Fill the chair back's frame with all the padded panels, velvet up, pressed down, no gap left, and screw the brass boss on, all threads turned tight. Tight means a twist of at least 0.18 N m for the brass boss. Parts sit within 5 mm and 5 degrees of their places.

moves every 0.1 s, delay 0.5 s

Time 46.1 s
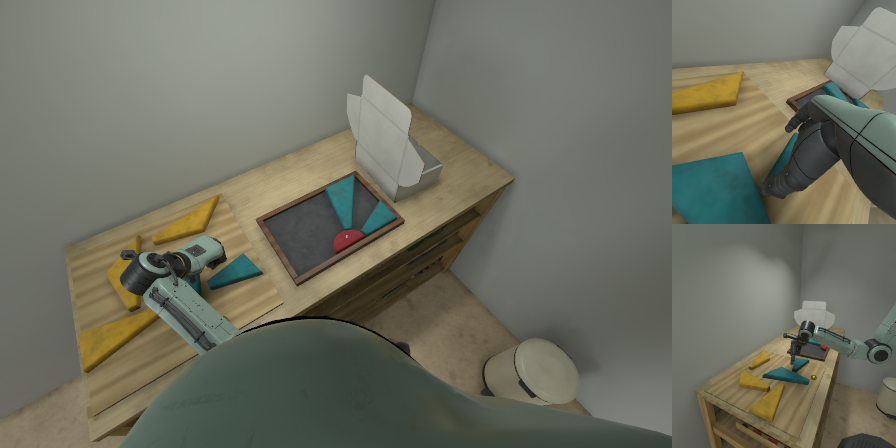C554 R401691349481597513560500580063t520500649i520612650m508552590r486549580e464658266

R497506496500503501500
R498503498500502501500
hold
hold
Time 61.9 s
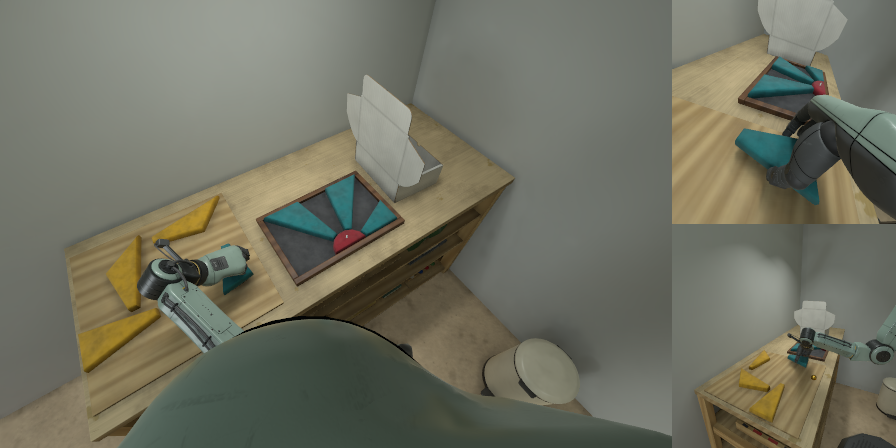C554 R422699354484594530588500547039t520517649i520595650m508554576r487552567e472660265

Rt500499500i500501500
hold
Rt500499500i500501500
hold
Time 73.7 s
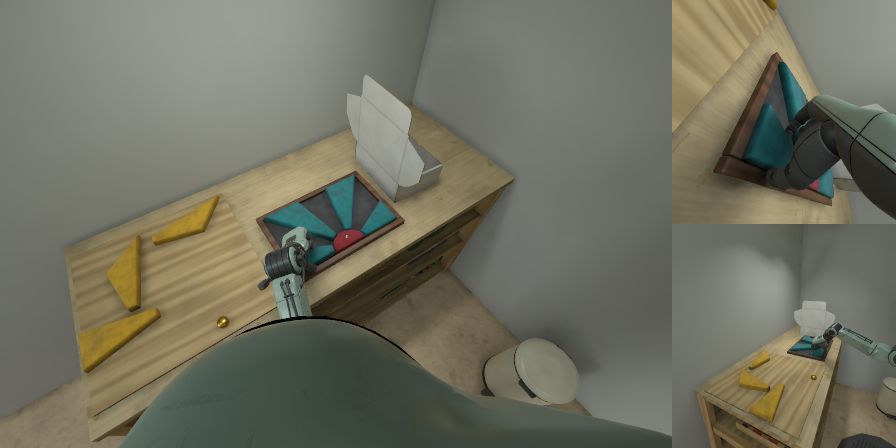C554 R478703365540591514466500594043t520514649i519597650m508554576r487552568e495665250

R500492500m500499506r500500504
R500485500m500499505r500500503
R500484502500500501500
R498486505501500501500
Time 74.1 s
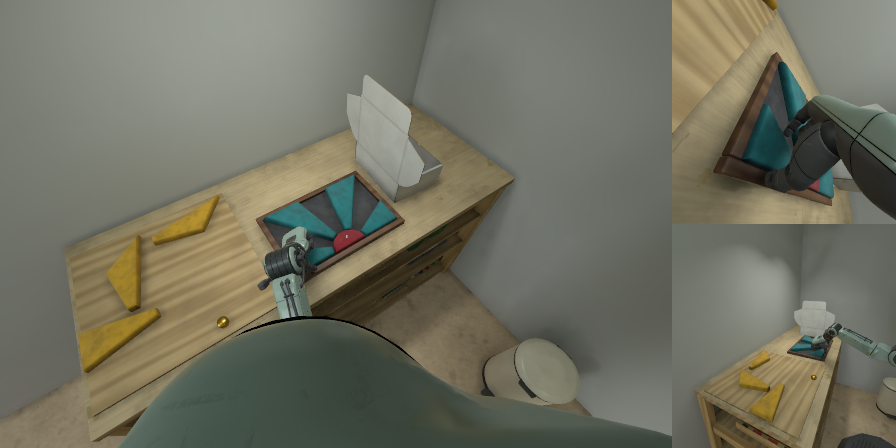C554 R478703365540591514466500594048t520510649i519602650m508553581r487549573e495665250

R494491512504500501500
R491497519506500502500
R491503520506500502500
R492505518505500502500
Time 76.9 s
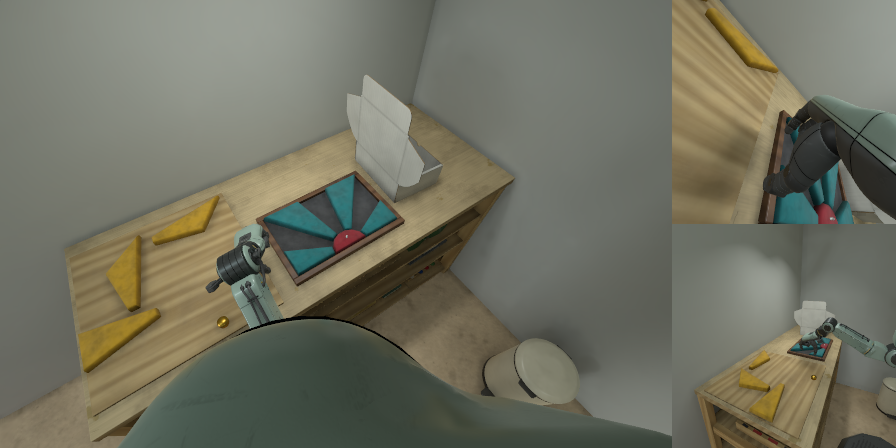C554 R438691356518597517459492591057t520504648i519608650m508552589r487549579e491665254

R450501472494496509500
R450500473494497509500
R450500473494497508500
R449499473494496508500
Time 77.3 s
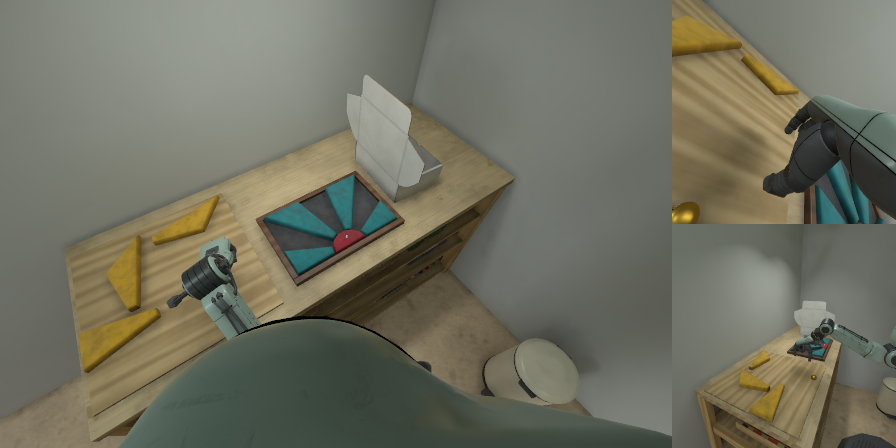C554 R413691342504600508455494589057t520504648i519608650m508552589r487549579e487664256

R449500473494496508500
R450500473494497508500
R450500473493497508500
R450500473493497508500
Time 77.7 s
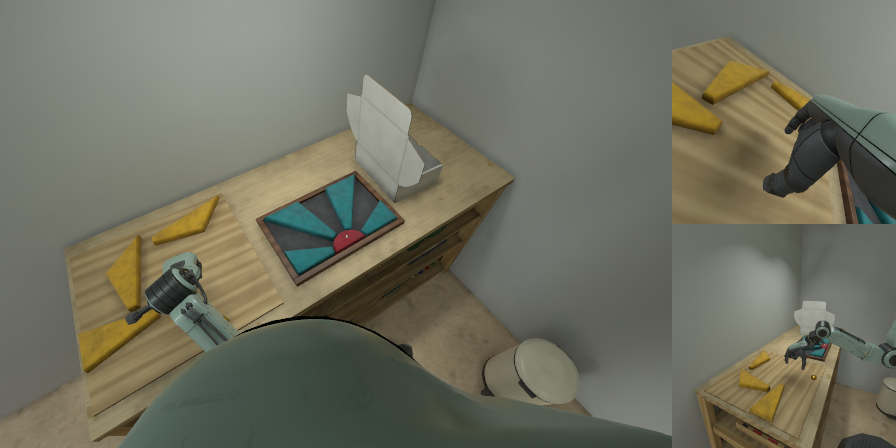C554 R390691329492600500451496587057t520504648i519608650m508552589r487549579e480663258

R453501475494497508500
R460506478495498507500
R468510483496498506500
R480511490497499504500
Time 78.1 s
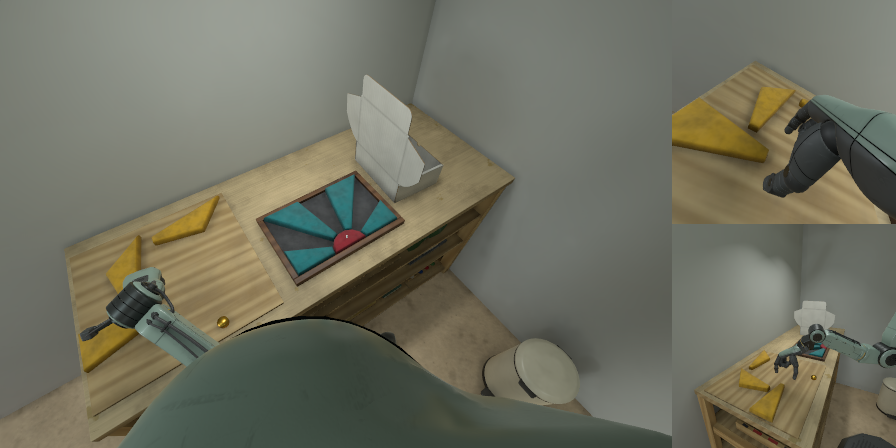C554 R370691318483598491448499585057t520504648i519608650m508552589r487549579e471661260

R489508495498499503500
R495505498
R498503500
R499501500
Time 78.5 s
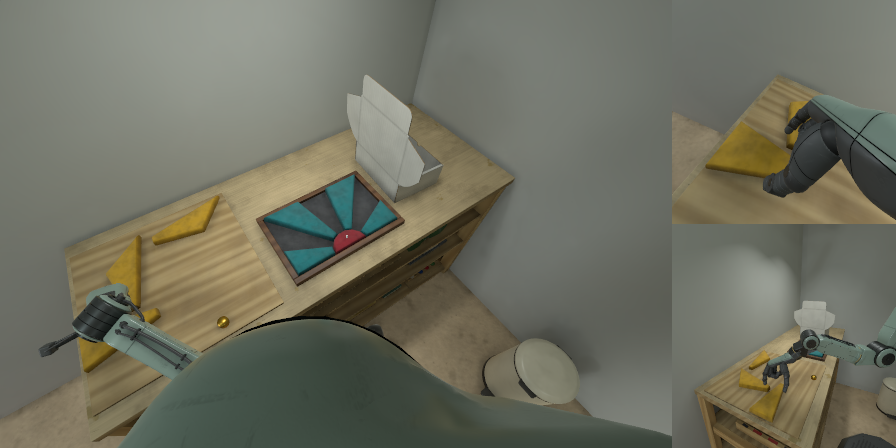C554 R351694308474595483445500583057t520504648i519608650m508552589r487549579e463659261

hold
R500500500
hold
R501501500
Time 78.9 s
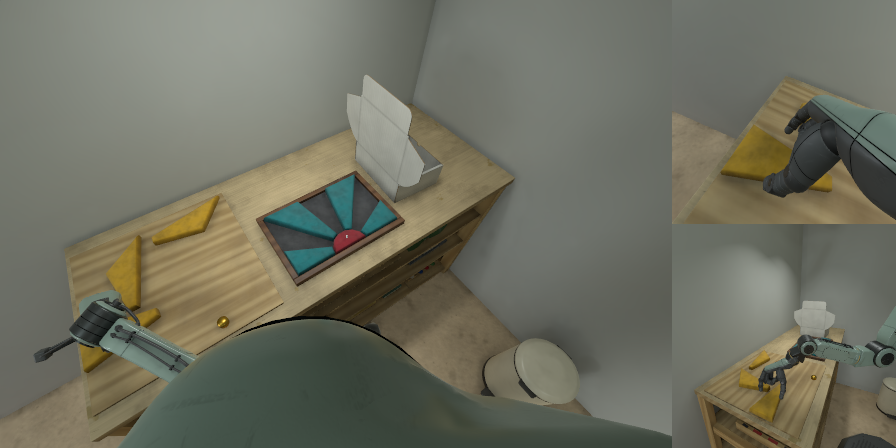C554 R348696306472594481444500583057t520504648i519608650m508552589r487549579e462658261

R500505500
R500510500
R500513500
R500514500
R500512500
R501511500t500503500i500499500
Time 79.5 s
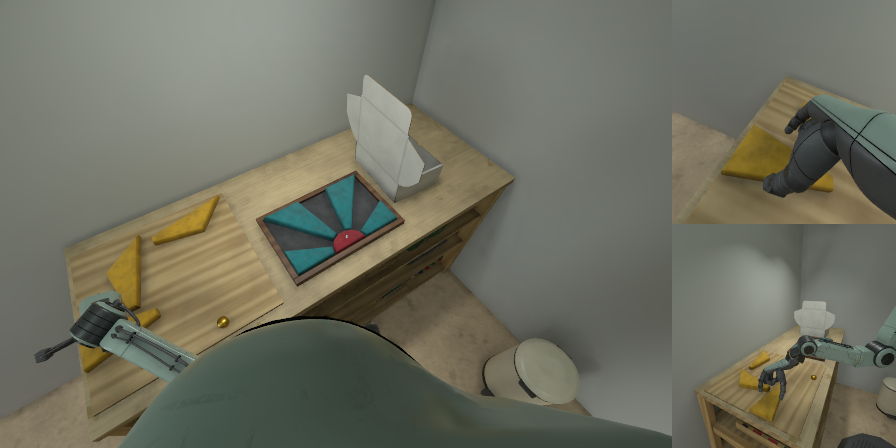C554 R348698306472594481444500583057t520504648i519608650m508552589r487549579e462658261

R500507500t500506500i500495500
R500504500t500506500
Rt500506500i500495500
Rt500501500i500495500
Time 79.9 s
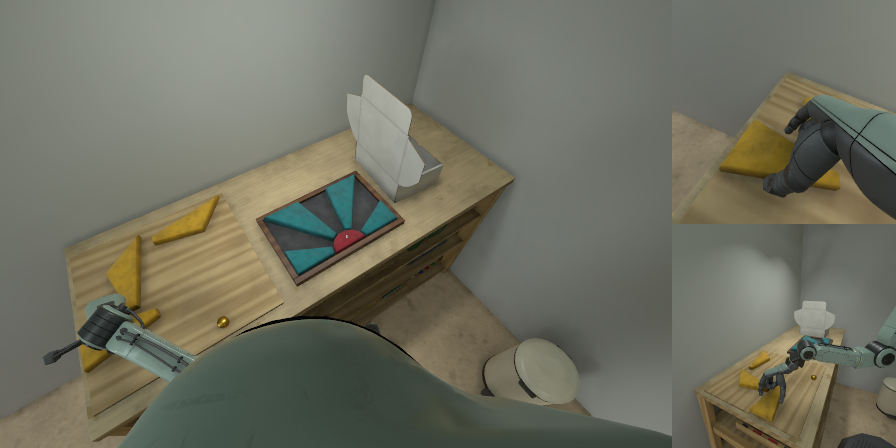C554 R348704306472594481444500583056t520504648i519608650m508552589r487549579e463659260

Rt500501500i500499500
Rt500506500i501495500m500500499r500500499
Rt500512500i501491500m500500496r500500496
Rt500514500i501488500
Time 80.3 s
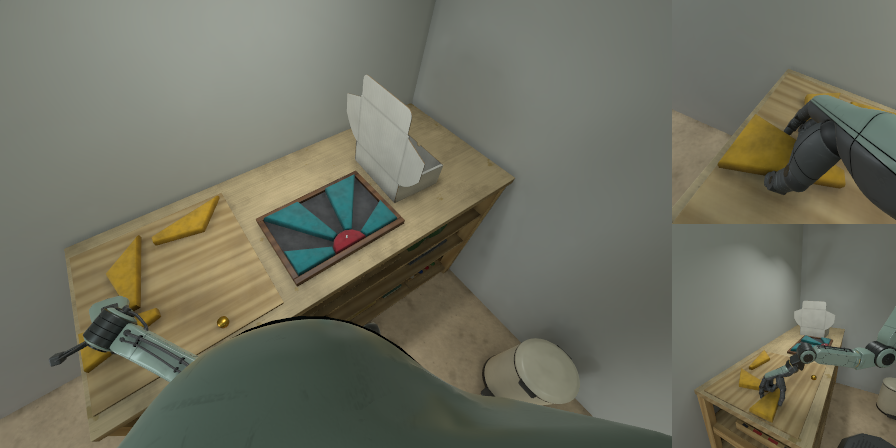C554 R348705306472594481444500583048t520510648i519603650m508552589r487549579e463659260

R500499500i501487500m500500496r500500496
R500493500t501514499i501486499m500500496r500500497
R500485501m500500496r500500497
R501477501500501500500m500500496r500501497
R502473502
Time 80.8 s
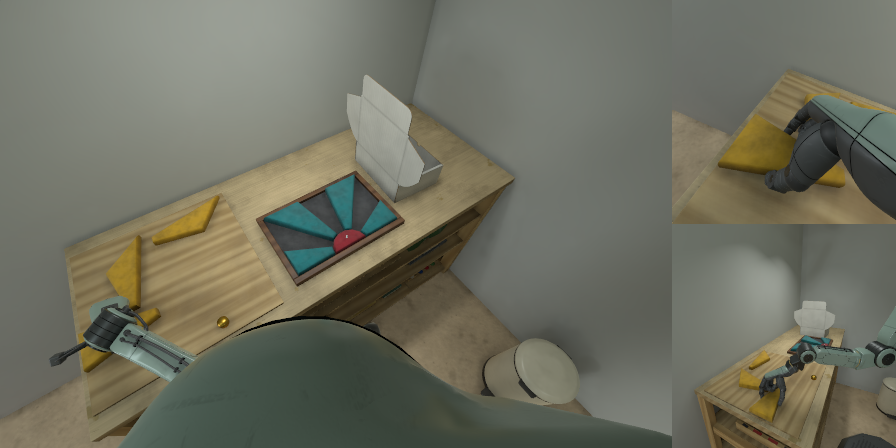C554 R348705306472594481444500583046t520512649i519602650m508552586r487549576e463659260

R508477506500503500500m500500496r500501497
R516485512500505500500
R527494519500508500500m500501497r500501497
R535498526500511500500
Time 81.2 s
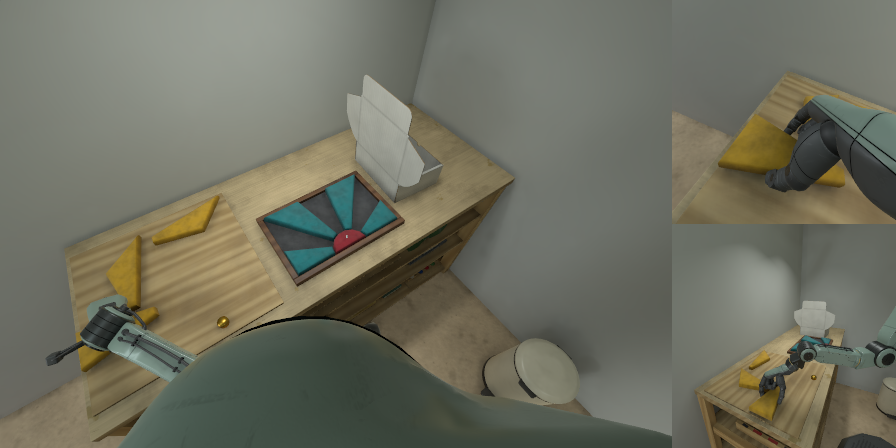C554 R348701306472594481444500583046t520512649i519601650m508552581r487549573e463659260

R543500532500513500500
R547500535500515500500
R549500536500516500500
R550500537500516499500
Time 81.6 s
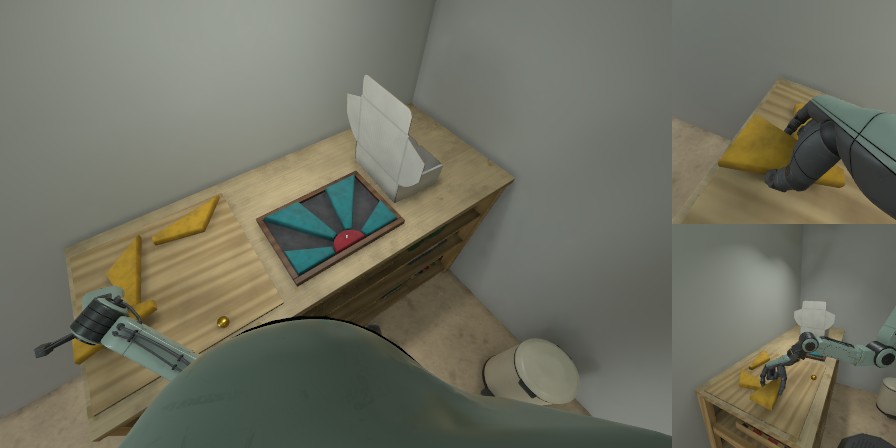C554 R353692310470594483450500586046t520512649i519601650m508552577r487550569e466660260

R550501537500516499500
R549500537500516499500
R549500536500516499500
R549500537501516499500
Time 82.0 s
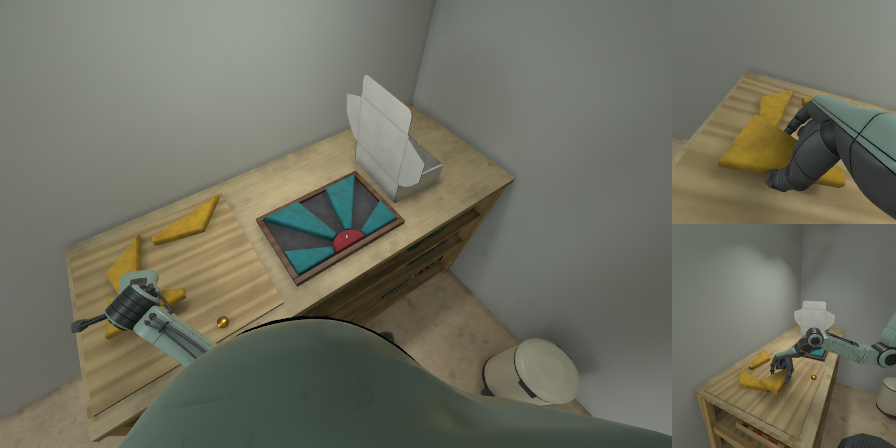C554 R375692327466594490472500596046t520512649i519601650m508553576r487551568e476662259

R549501537501516499500
R549500537501516500500
R549500537501516500500
R548500538500517499500
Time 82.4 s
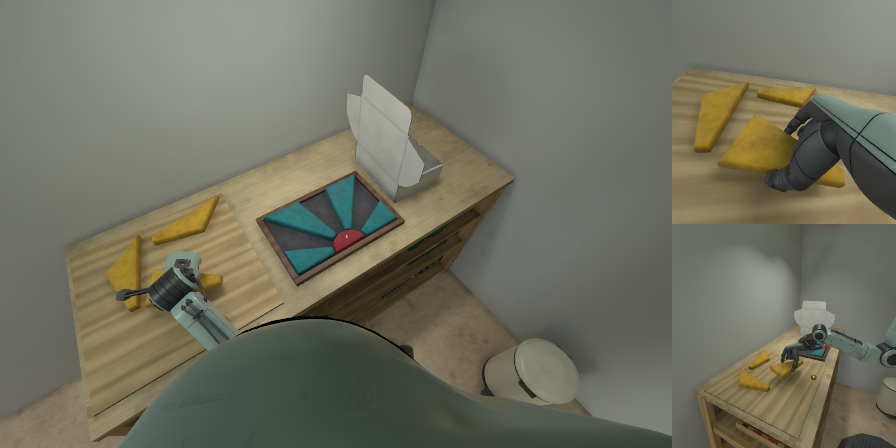C554 R394692342465594497493501600046t520512649i519601650m508553576r487551568e483664258

R548500538500517499500
R548499538501516499500
R549500537501516499500
R549500537500516499500
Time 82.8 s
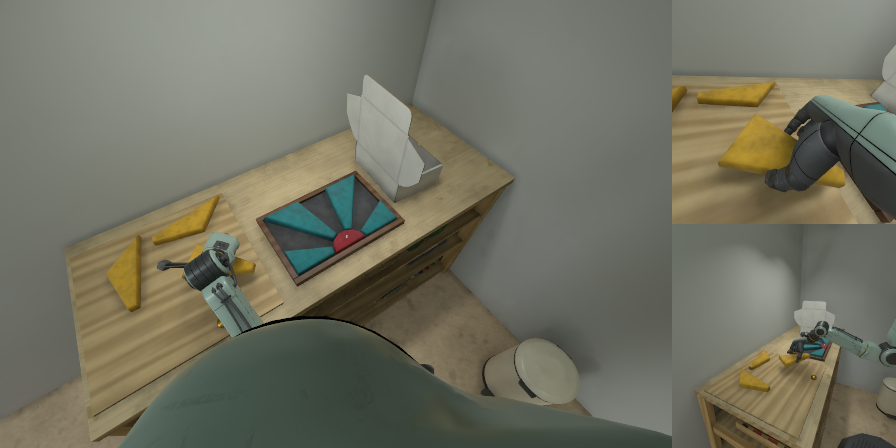C554 R416692358465594505517500599046t520512649i519601650m508553576r487551568e486664259

R549500537500516499500
R548500538501517499500
R548500538501517499500
R548499538500516499500
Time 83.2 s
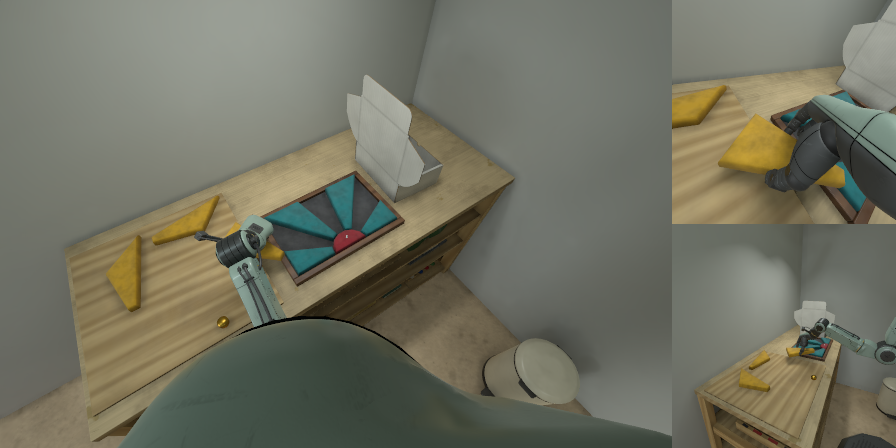C554 R441692377468594515543500590046t520512649i519601650m508553576r487551568e487663265

R548499537500516499500
R546500535501515499500
R539502531501513499500
R530504525500511499500
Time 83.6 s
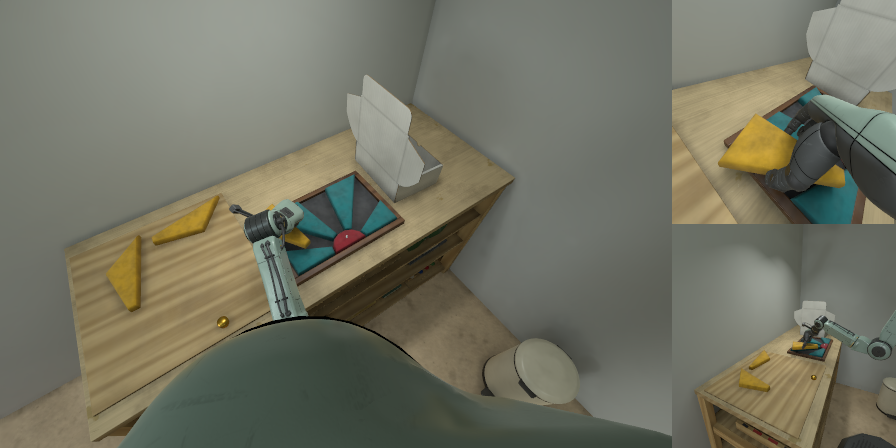C554 R460692391472594521562501579046t520512649i519601650m508553576r487551568e487661275

R519505516501507499500
R510505509501504500500
R505503504
R502501502500501499500
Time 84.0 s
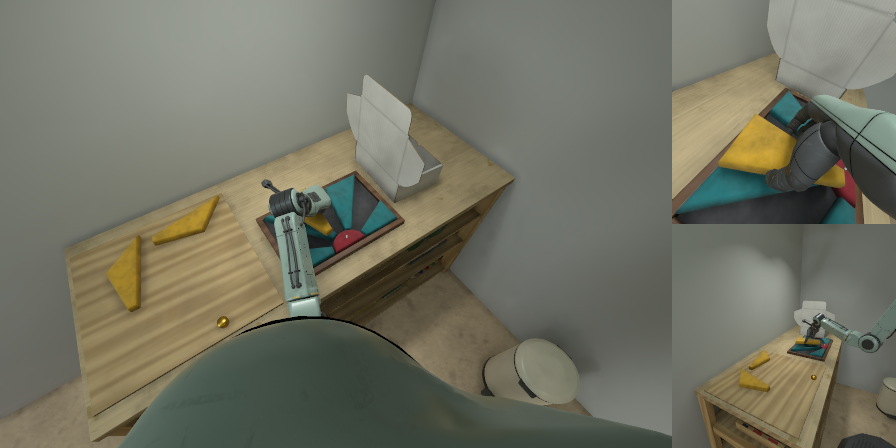C554 R482693409479594527579501561046t520512649i519601650m508553576r487551568e488656288

R501501501
hold
hold
hold
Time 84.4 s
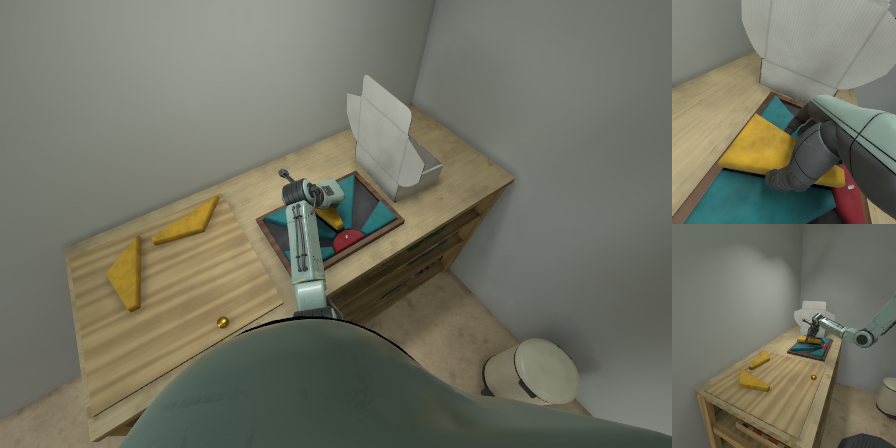C554 R488695413480594528583501555046t520512649i519601650m508553576r487551568e489654293

R499502500
R499505500501499500500
R499508500
R500509499
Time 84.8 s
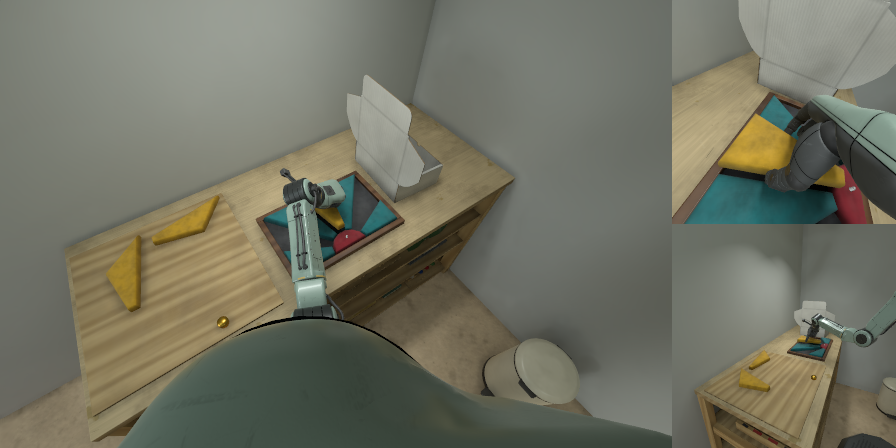C554 R489695414482594528584500555046t520512649i519601650m508553576r487551568e489653293

R500507500
R500504500
hold
Rt500510500i501490500m500501500r500501500
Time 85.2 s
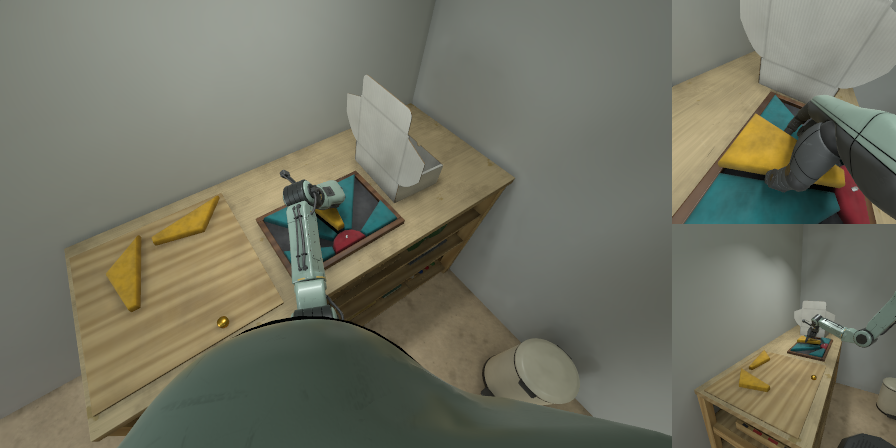C554 R489697414481594529583500555046t520512649i519601650m508553576r487551568e489654292

Rt500503500i500496500m500501500
Rt500499500i500501500m500499500r500499500
Rm500499500r500499500
Ri500501500
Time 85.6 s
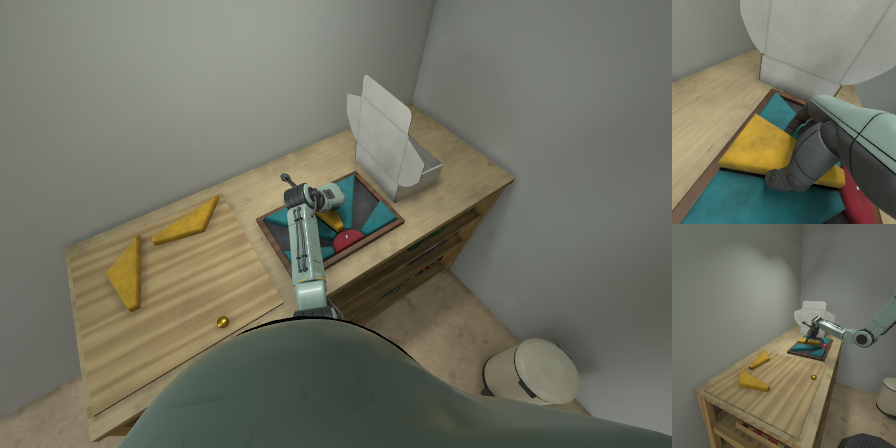C554 R489699414481594529583500555046t520512649i519601650m508553576r487551568e489654292

Rt500499500i500501500
Rt500497500i500503500
Rt500494500i500505500m500500504r500499503
Rt500496500i500503500m500500507r500499506
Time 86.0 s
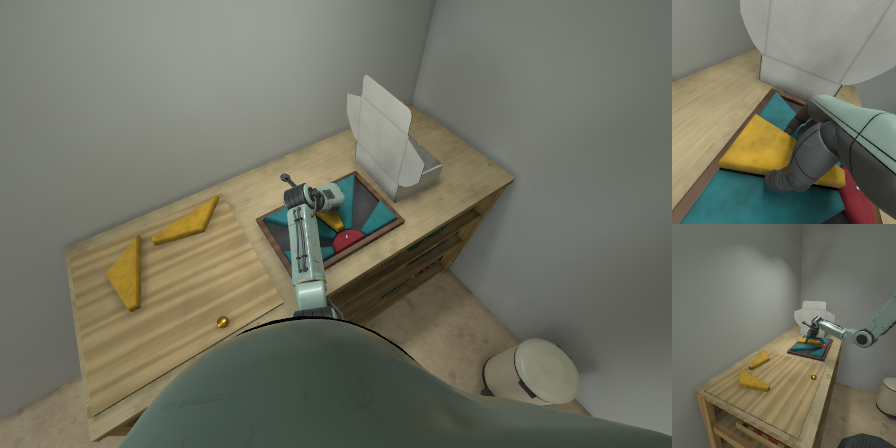C554 R488699414481594529583499555049t520510649i519603650m508553576r487551568e489654292

Rm500498509r500498509
Rm500500507r500499507
R500496500m500500506r500499505
R500492500r500500503
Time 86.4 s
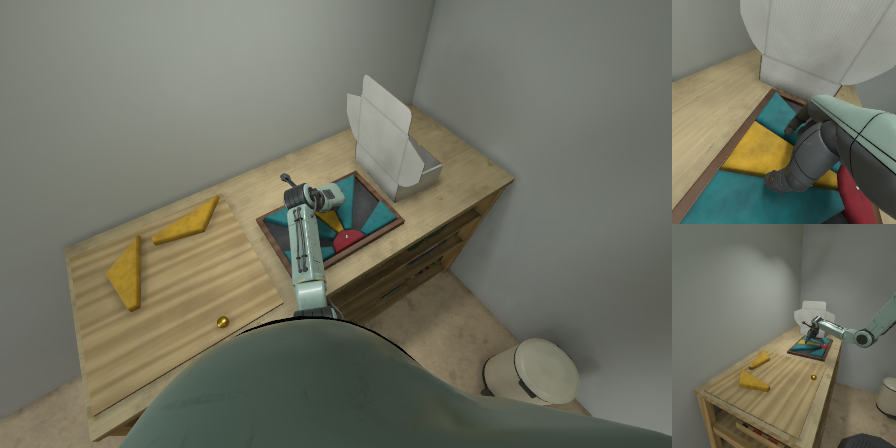C554 R489699414481594529583499555053t520507649i519606650m508553577r487550568e489654292

R502491501
R505492504500500499500m500500501
R512495510502500497500
R518499515504500495500
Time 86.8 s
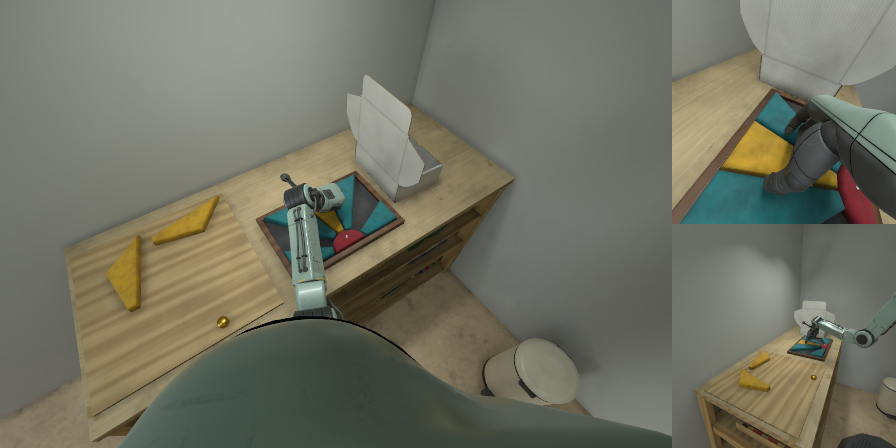C554 R489698414481594529583499555055t520505649i519607650m508552588r487548578e489654292

R519503515504500495500
R517505513503500495500
R510507508
R503507502
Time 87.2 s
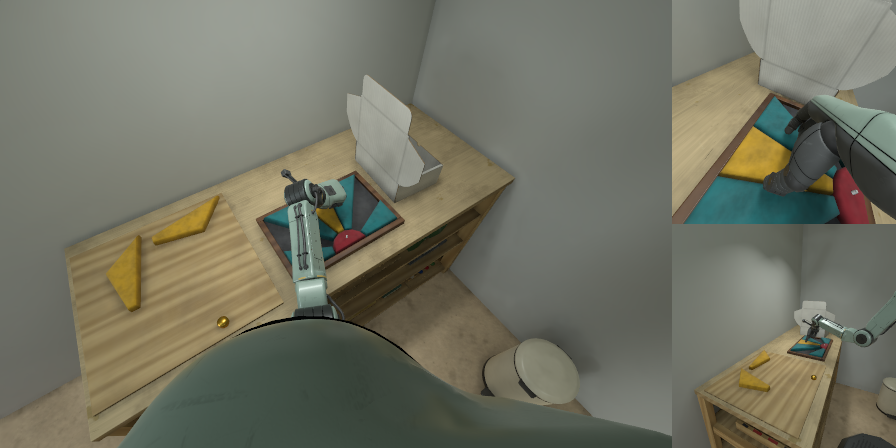C554 R491695416483594530583497555055t520505649i519607650m508552589r487548579e490653294

R500506500
R500505499
hold
R499505500
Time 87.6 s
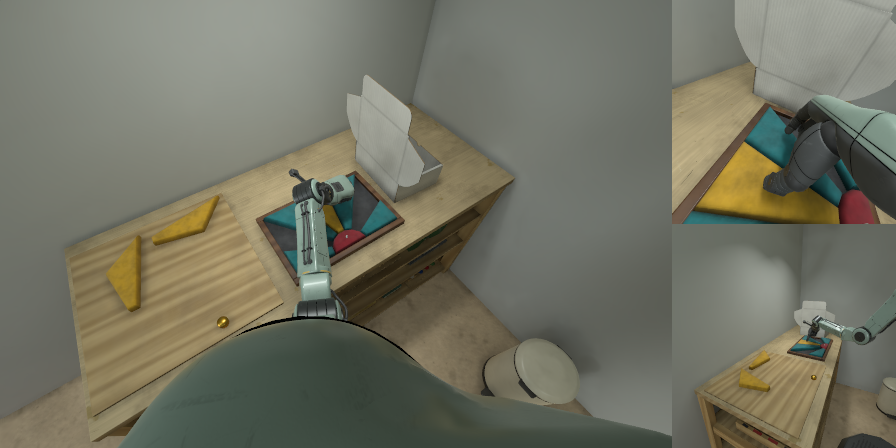C554 R498698422489594534583490555055t520505649i519607650m508552589r487548579e491652297

R499505500t499500500
Rt499500500
R499504499t499498500i500501500
R498498499t499497500i501502500
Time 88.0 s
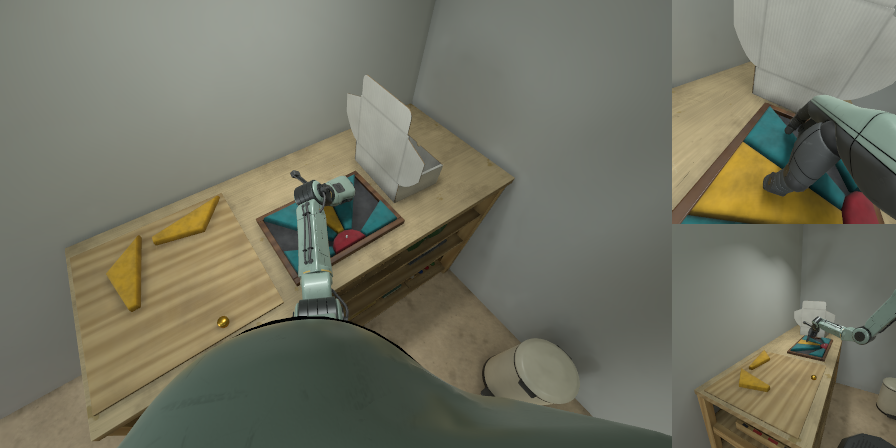C554 R499699422489593534583490555055t520506649i519607650m508552589r487548579e491652297

R496489499500499498500t499496500
R488477499498496498500i500501500
R478470497496493497500t500499500
R467472495494490496500t501501500
R457478493492486495500t500501500
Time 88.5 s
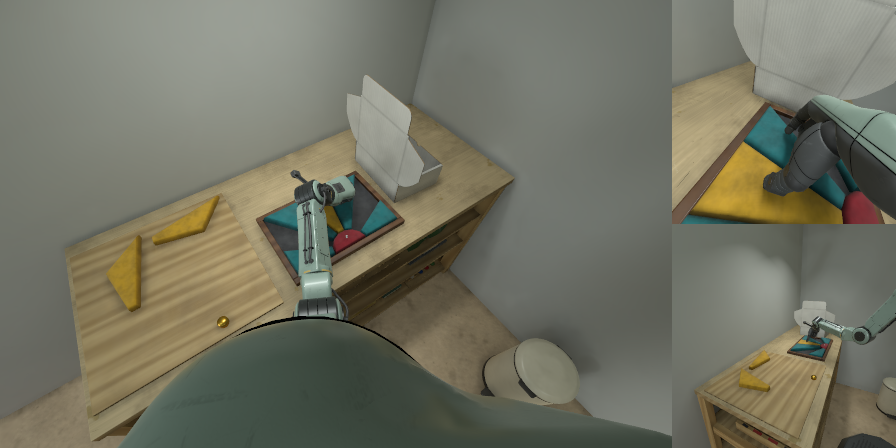C554 R498698422489593534583490555057t519504649i519608650m508552589r487548579e491652297

R449479493490483493500
R443479492490482492500
R441480491491481492500
R441480491491480491500
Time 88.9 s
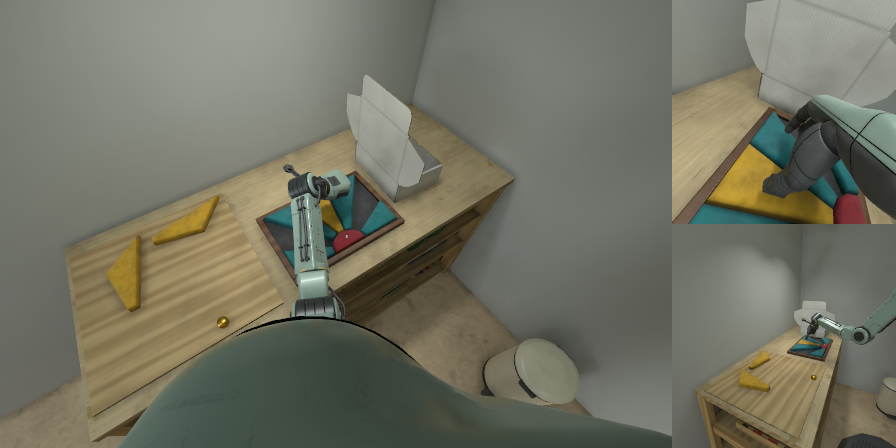C554 R489687420490596528576490564059t519502649i519609650m508552589r487548579e488651298

R441480491492480491500
R441481490493481491500
R441481490494481490500
R441480490495480490500
